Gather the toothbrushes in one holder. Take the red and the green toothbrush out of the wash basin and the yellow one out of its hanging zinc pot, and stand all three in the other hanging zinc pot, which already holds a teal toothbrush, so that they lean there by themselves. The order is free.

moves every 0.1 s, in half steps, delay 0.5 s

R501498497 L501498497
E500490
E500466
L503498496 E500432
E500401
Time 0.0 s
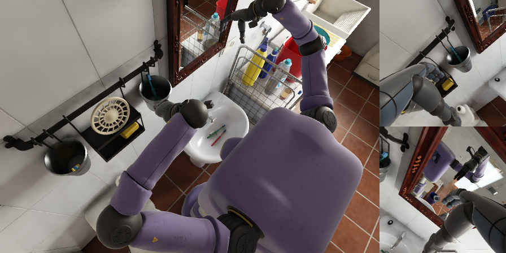C563 R554640426499600500426499568083t517489604i526592607m507592607e634640413 L497652330501600500574499432083t517511604i526408607m507408607e474625250

E500382
E500381
E500397
E500429
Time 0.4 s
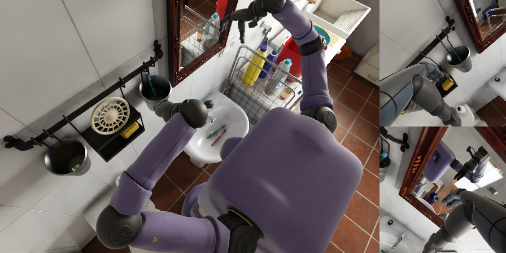C563 R554640426499600500426499568083t517489604i526592607m507592607e634640413 L497652330501600500574499432083t517511604i526408607m507408607e474625250

hold
hold
hold
hold
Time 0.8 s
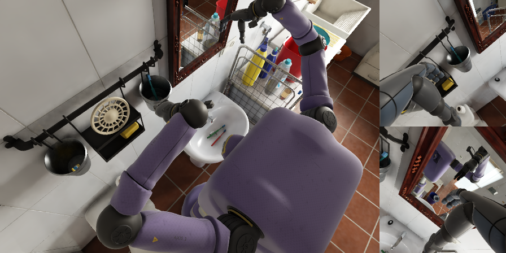C563 R554640426499600500426499568083t517489604i526592607m507592607e634640413 L497652330501600500574499432083t517511604i526408607m507408607e474625250

hold
hold
L499498494t500499500i500501500m500501500
L488498484500506504500t500489501i500512500m500512500
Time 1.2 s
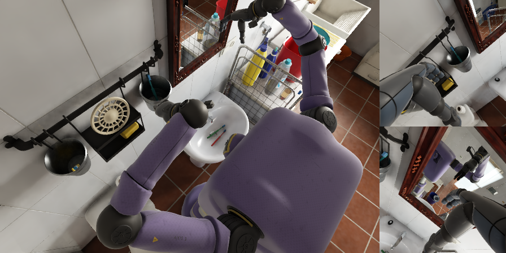C563 R554640426499600500426499568083t517489604i526592607m507592607e634640413 L497652330501600500574499432083t517511604i526408607m507408607e474625250

L473498471500512509500
R502496495 L454498456502518513500t500485501i500511500m500511500
L440500445501522515500t500487500i500511500m500511500
L431502440500524522500t500487500i500512500m500512500
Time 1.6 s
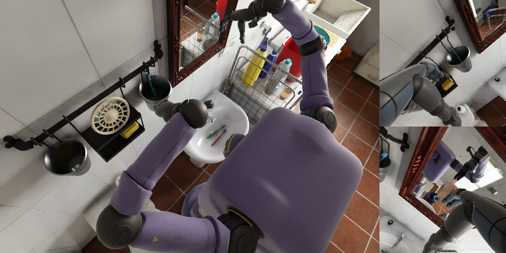C563 R554640426499600500426499568083t517489604i526592607m507592607e634640413 L497652330501600500574499432083t517511604i526408607m507408607e474625250

L427504442500526527500t500489500i500512500m500512500
L427510451501524529500t500495500i500505500m500505500
L429512459500518531500t500497500i500505500m500505500e506538430
L431516469501514533500t500498500e510532442
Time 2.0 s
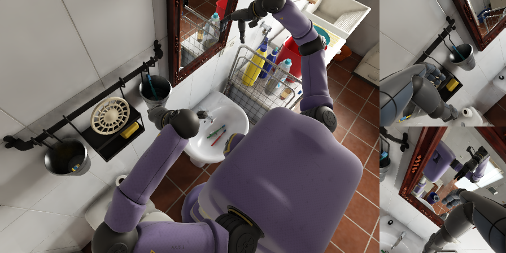C563 R555640426499600500426499568083t517489604i526592607m507592607e634640413 L489652324494600501566505425061t517497606i526421607m507421607e472628242

L435518476501512535500t500494499i500506498m500504499
L438522483502510537500t500498500i500502500m500502500
L441522489502506537500t500492499i500507499m500504500
L442522490502504537500t500501500i500499500m500499500
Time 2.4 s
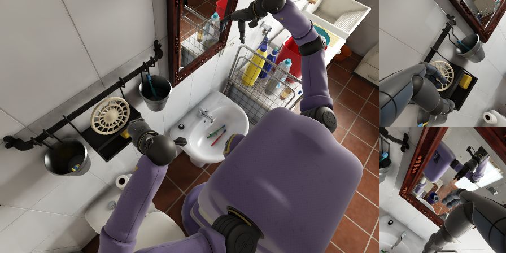C563 R554640426499600500426499568083t517489604i526592607m507592607e634640413 L472654313474597504549517415038t517486606i526432607m507432607e471638224

L444522490501504538500t500502500
L450520489501502538500
L456520488501500538500
L463518489499498538500
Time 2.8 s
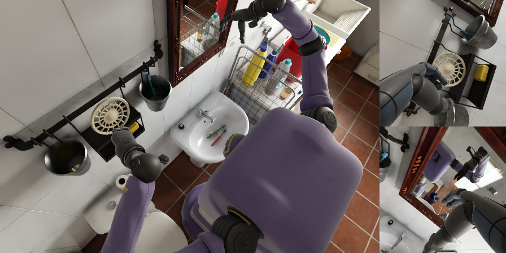C563 R554640426499600500426499568083t517489604i526592607m507592607e634640413 L457658309450586508536529411030t517482605i526437606m507437606e473645213

L468516489499494538500
L475514490498492537500
L481512489495488536500
L489510487494486534500
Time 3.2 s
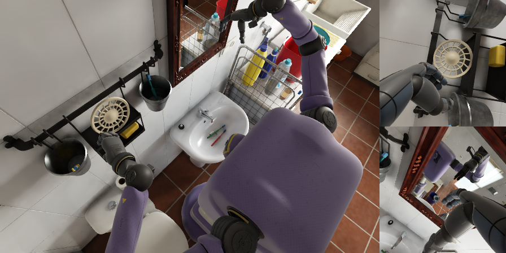C563 R554640426500600500426499568083t517489604i526592607m507592607e634640413 L444663307428569510524538411031t517483605i526436606m507436606e475652207

L497508488496484533500
L504506489496480533500
L510506488493478532500
L513506489493478530500e483508537
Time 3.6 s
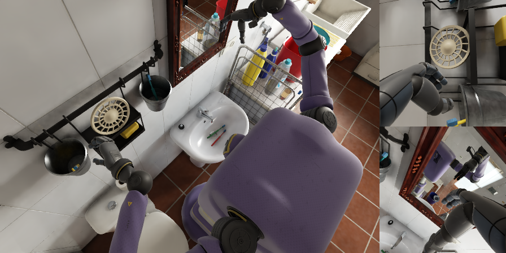C563 R554640426499600500426499568083t517489604i526592607m507592607e634640413 L437666304412547506517542411032t517483605i526436606m507436606e476656205

L513504489494478529500e483506539
L511502490495480527500
L510504488495482522500
L508504489496484520500
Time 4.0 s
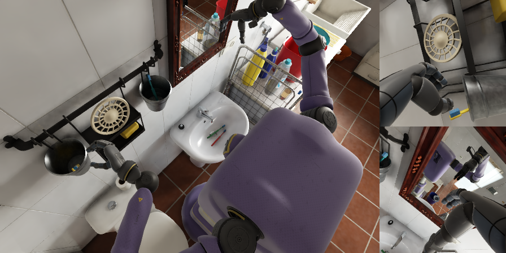C563 R554640426499600500426499568083t517489604i526592607m507592607e634640413 L436668302403524492518543412032t517483605i526436606m507436606e474659209

L507502492495486518500
L505500496497490512500
L505500496497494508500
L505500496500496504500
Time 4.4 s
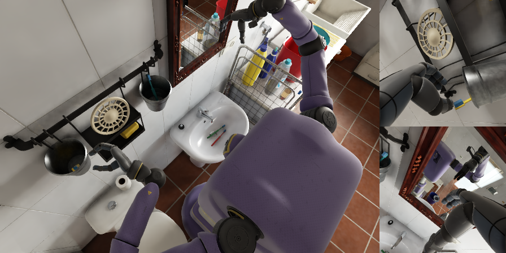C563 R554640426499600500427499568083t517489604i526592607m507592607e634640413 L438669300403503477522543413032t517483605i526436606m507436606e471661216

hold
hold
L502496499
L500496500
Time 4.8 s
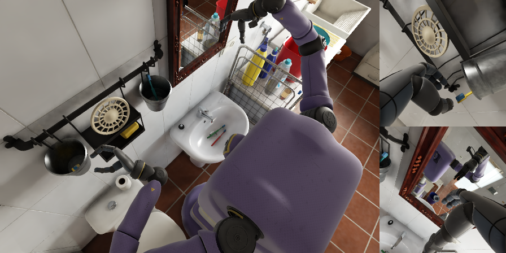C563 R554640426499600500426499568083t517489604i526592607m507592607e634640413 L439670298406491468525544414032t517483605i526436606m507436606e469663220

L493496499501494497500
L486498498502488495500
L478498500503482492500
L470498501505478488500
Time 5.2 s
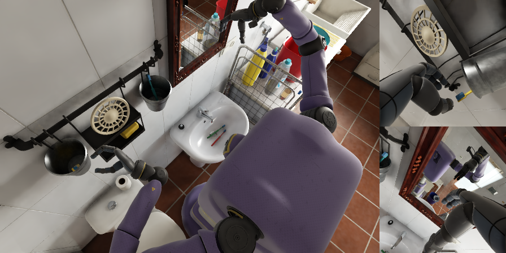C563 R554640426499600500426499568083t517489604i526592607m507592607e634640413 L439670298406490467526544414032t517483605i526436606m507436606e469664221

L466496499505476488500
L466496494504478489500
L465498488503486492500
L466498481503494496500
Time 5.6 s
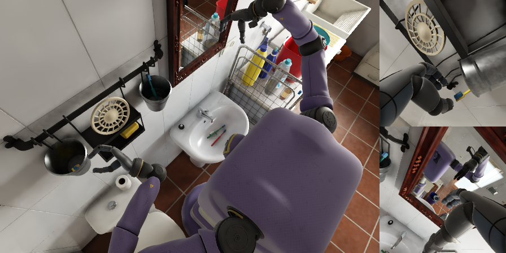C563 R554640426499600500427499568083t517489604i526592607m507592607e634640413 L436670298408493461532544416032t517483605i526436606m507436606e468663223

L472498478e503494483
L480498481e503494488
L490498489500500500500
hold
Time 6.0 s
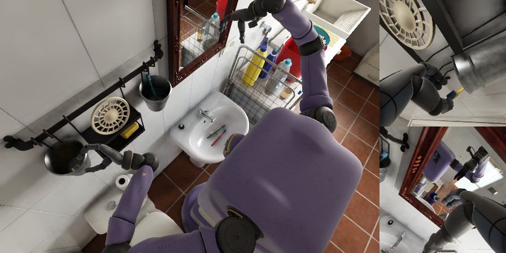C563 R554640426500600500426499568083t517489604i526592607m507592607e634640413 L428670297416502446549544424032t517483605i526436606m507436606e467663229

L502498499
hold
hold
hold
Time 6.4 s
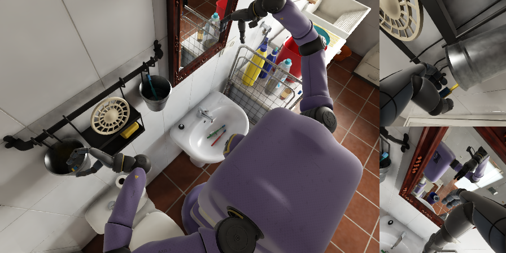C563 R554640426499600500426499568083t517489604i526592607m507592607e634640413 L423670294417503445551544426032t517483605i526436606m507436606e468662227

L505496496
L505494496
hold
hold
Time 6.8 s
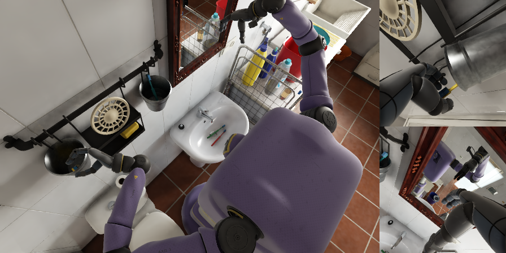C563 R554640426499600500427499568083t517489604i526592607m507592607e634640413 L422671294417503445551543426032t517483605i526436606m507436606e468662226

hold
L504500498t500496500i500504500m500504500
L502500499
L502500499t500496500i500504500m500504500
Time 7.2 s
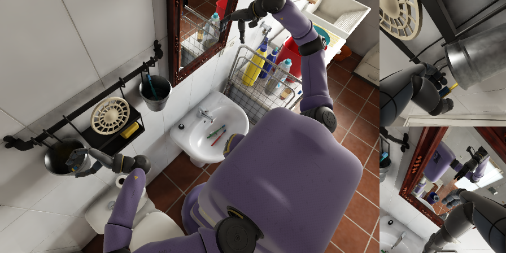C563 R554640426499600500426499568083t517489604i526592607m507592607e634640413 L423670293417503445551543426032t517483605i526436606m507436606e468662226

Lt500496500i500504500m500504500
L504498498i500504500m500504500
Lt500497500i500504500m500504500
Lt500497500i500504500m500504500
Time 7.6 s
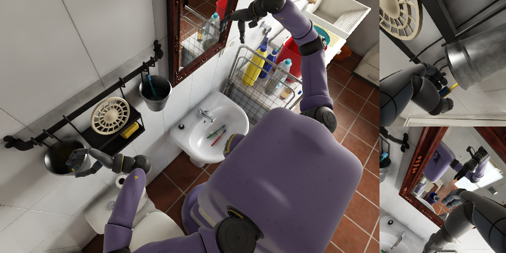C563 R554640426499600500426499568083t517489604i526592607m507592607e634640413 L423670293417503445551543426028t517481605i526438606m507438606e468662226

Lt500497500i500504500m500504500
Lt500497500i500504500m500504500
Lt500497500i500504500m500504500
Lt500496500i500504500m500504500
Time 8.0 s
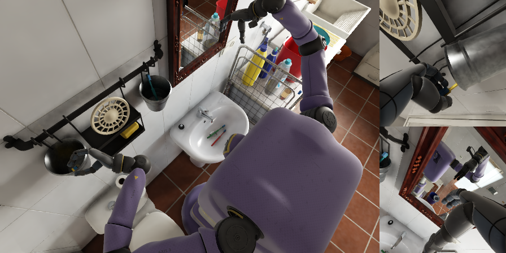C563 R554640426499600500426499568083t517489604i526592607m507592607e634640413 L423671294417503445551543426019t517477605i526443606m507443606e468662226

L504494498i500504500m500504500
L506480495t500501500i500499500m500505500
L509460491t500497499i500502499m500501499
L508440489499500498500t501490497i500505498m500502499
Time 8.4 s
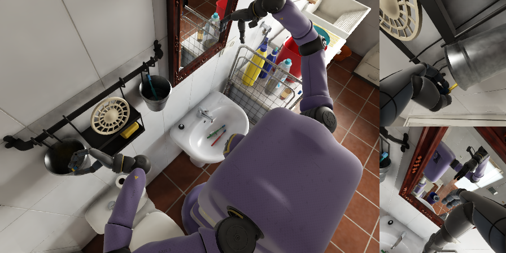C563 R554640426499600500426499568083t517489604i526592607m507592607e634640413 L423671294417503445551543425011t517474605i526447606m507447606e468662226

L506424490496500497500t501484495i500508496m500504498
L500412496493500495500i500509496e503460496
L494406501491500491500m500505498
L492410506488500490500i500510496
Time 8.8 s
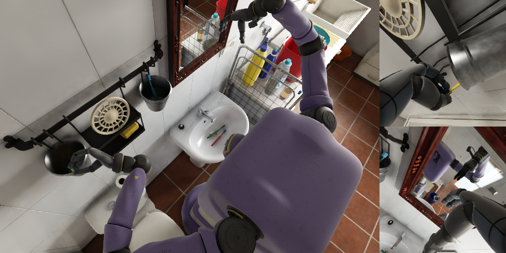C563 R554640426500600500426499568083t517489604i526592607m507592607e634640413 L423668293417503445551543425009t517474606i526450607m507450607e468662226

L492420506488500490500
L494432505492500493500
L495444504493500495500
L496458502496500495500
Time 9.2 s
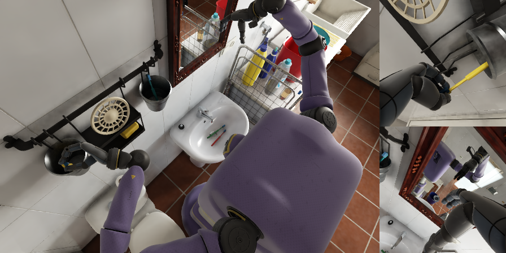C563 R554640426499600500427499568083t517489604i526592607m507592607e634640413 L423651292417503445552539424006t517471605i526450606m507450606e468656223

L497468499496500497500
L502482499
hold
hold
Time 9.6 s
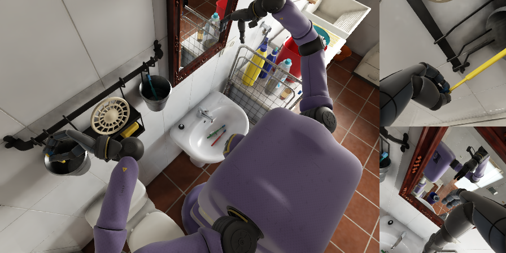C563 R554640426499600500426499568083t517489604i526592607m507592607e634640413 L421636294417505444554530422006t517472605i526450606m507450606e469649226

L501498497
L504498498500502500500
L519494506499506498500
L537488516499512498500e501488502
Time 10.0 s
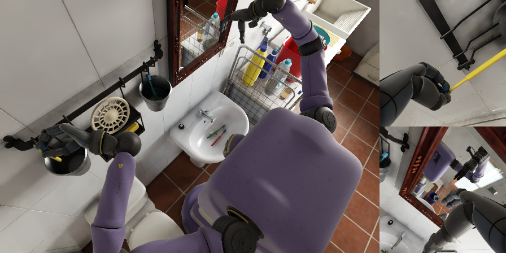C563 R554640426499600500426499568083t517489604i526592607m507592607e634640413 L420630294417505444555527421006t517472605i526450606m507450606e469646227

L555482527498520496500e502484499
L570478535498526496500e502484504
L580476541497532495500e503482510
L584476546497534495500
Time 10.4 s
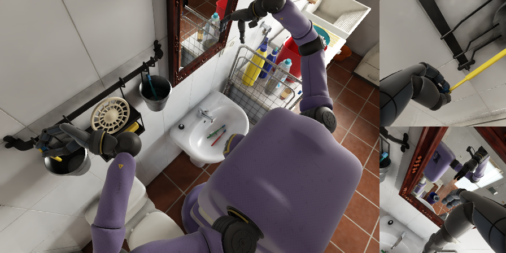C563 R554640426499600500426499568083t517489604i526592607m507592607e634640413 L420630295417505445554526420006t517472605i526450606m507450606e469646227

L584478548498536496500
L579482548499536498500
L574486551502536499500
L568490549503536501500
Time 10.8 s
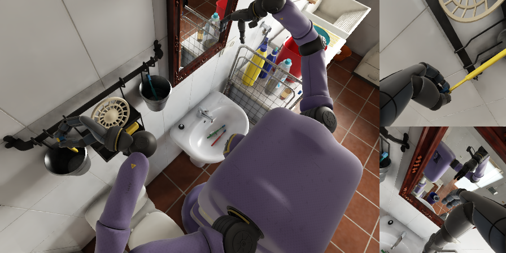C563 R554640426500600500427499568083t517489604i526592607m507592607e634640413 L433627302409506459541524412006t517472605i526450606m507450606e469643227

L562494550504536503500e500494513
L556496551506536504500
L550500549506534504500
L547504551507534505500
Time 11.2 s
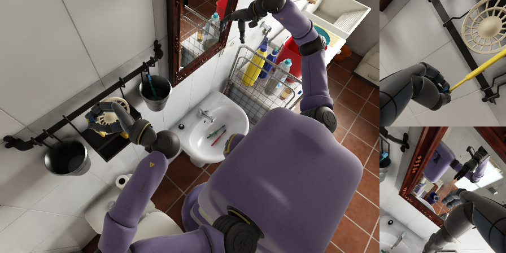C563 R554640426499600500426499568083t517489604i526592607m507592607e634640413 L450623314402509485517522404006t517472605i526450606m507450606e469640231

L547506560508534507500
L549510569507532505500
L548512577506526504500e497506557
L547514579506518504500
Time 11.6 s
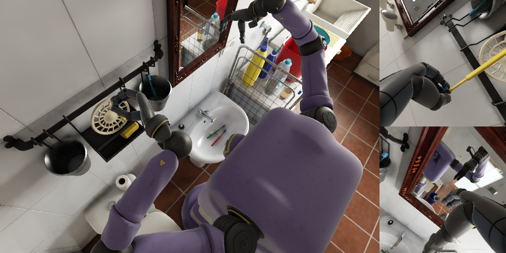C563 R554640426499600500426499568083t517489604i526592607m507592607e634640413 L463622326401507512490526404006t517472605i526450606m507450606e469639234

L544514576504512503500
L538514568501508502500
L530512557
L525510546
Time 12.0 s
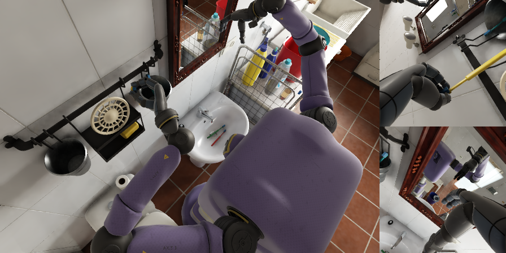C563 R554640426499600500426499568083t517489604i526592607m507592607e634640413 L473624340407502536467530411006t517472605i526450606m507450606e468642241

L517506534e511498541
L512502521
L506500508
hold
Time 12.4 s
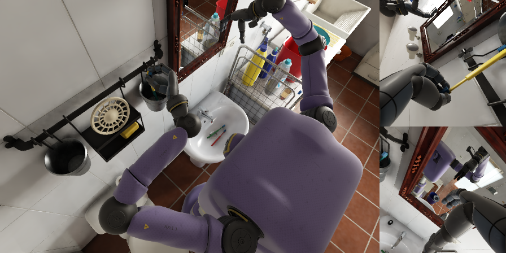C563 R554640426499600500426499568083t517489604i526592607m507592607e634640413 L482628357410500543459531414006t517472605i526450606m507450606e469643256

L500498496
hold
hold
hold
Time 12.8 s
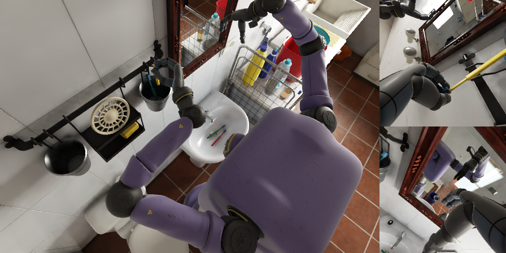C563 R555640426499600500427499568083t517489604i526592607m507592607e634640413 L485629365410500543459531414006t517472605i526450606m507450606e471643266

hold
L500496496
hold
hold
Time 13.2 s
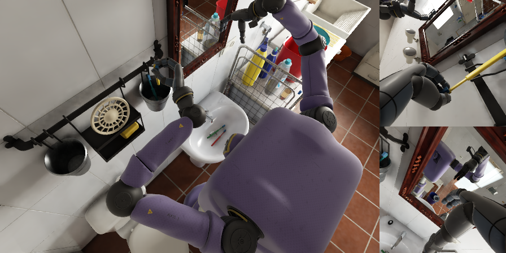C563 R555640426499600500426499568083t517489604i526592607m507592607e634640413 L485630365410500543459531414006t517472605i526450606m507450606e471643266

hold
L501516497
L502536499502500499500
L503550501503500501500
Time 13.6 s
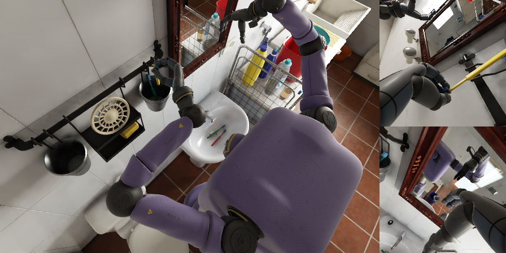C563 R555640426499600500426499568083t517489604i526592607m507592607e634640413 L485630365410500543459531414006t517472605i526450606m507450606e471643266

L504554503
L504558503e496536506
L503558501502500499500e498534505
L503558501e498538505
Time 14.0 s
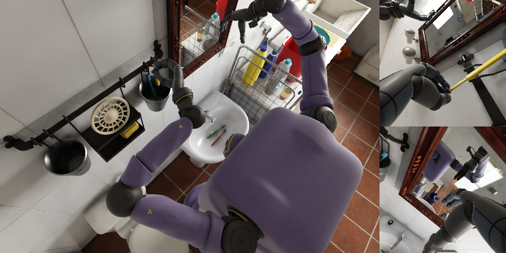C563 R555640426499600500426499568083t517489604i526592607m507592607e634640413 L485632365410500543459531414006t517472605i526450606m507450606e471644266

L503558501503500501500e502538508
L504556503
L502558504
L501550502502500499500
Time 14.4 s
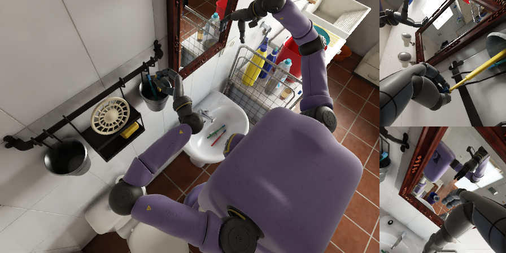C563 R554640426499600500426499568083t517489604i526592607m507592607e634639413 L486645366410499543459532415006t517472605i526450606m507450606e470652268

L503548501
L504536498
L502526499e501510502
L501512497
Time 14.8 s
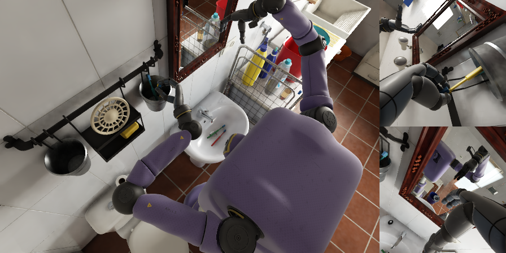C563 R555640426499600500427499568083t517489604i526592607m507592607e634640413 L486658367410499543459533415006t517472605i526450606m507450606e470660269

L501500497
hold
hold
R506518495t500511501i500488500m500488500 Lt501493498i500505498m500502499
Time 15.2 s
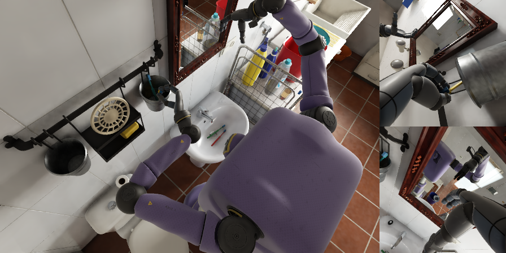C563 R555640426499600500426499568083t517489604i526592607m507592607e634640413 L486667368410499543459534415006t517472605i526450606m507450606e470667269

R513542494499502503500 Lt500499500i500500499m500501500
R518566496495506504500t500512501i500489500m500489500 Lt500502500i500498500m500498500
R523582498494506505500t500512500i500489500m500489500 Lt500504500i500496500m500496500
R527596496494506505500t500513500i500488500m500488500 Lt500509500i500490500m500490500
